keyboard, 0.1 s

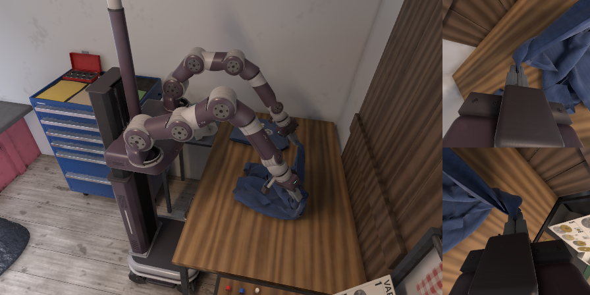R 326 842 730, 56 82 -9, 51 -43 -75, 6. L 391 843 1082, 56 82 -11, -74 44 -51, 4. Base. Camera 1865, 2 64 77, 100 -3 0

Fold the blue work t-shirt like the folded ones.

R> f2 x1 L> f2 x4
